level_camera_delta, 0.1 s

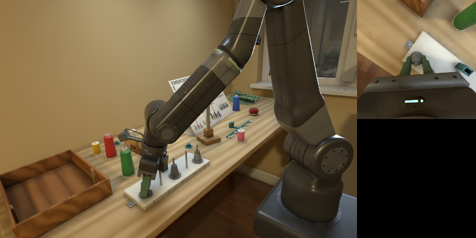R -122 378 499, -28 96 1, 6 1 100, 27. Base. Camera 419, -2 33 94, 100 7 0

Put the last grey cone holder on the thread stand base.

R500502500500500500473 B500500500
